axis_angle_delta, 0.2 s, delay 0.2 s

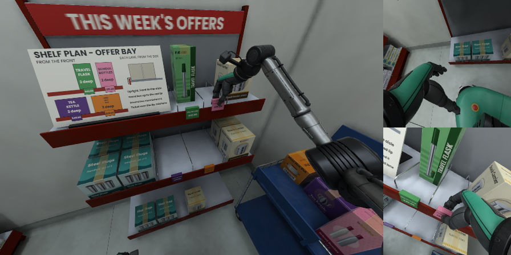R 605 -113 1182, -7 20 -98, 95 30 0, 9, tips 15 35 124, 23 59 125, 7 59 125, -10 43 56, -22 41 51. L 165 257 626, -4 -31 -95, -65 -71 26, 96, tips 15 12 123, 21 -106 124, 4 -106 125, -12 -107 122, -28 -104 102. Base. Head 0 36. Camera 101 0 1428, 79 0 -61, 0 -100 0

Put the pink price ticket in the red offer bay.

right position: 0.8 0.2 -1.0; rotation: 0.03 -0.74 -0.67 0.7; gripper: 0.0; thumb: 0.2 2.0 -0.8; index: -0.1 -0.9 -0.3; middle: -0.1 -1.0 -0.5; ring: 0.0 0.0 0.0; little: 0.1 -0.1 0.1
left position: 0.0 0.0 0.0
base: 0.0 0.0 0.0
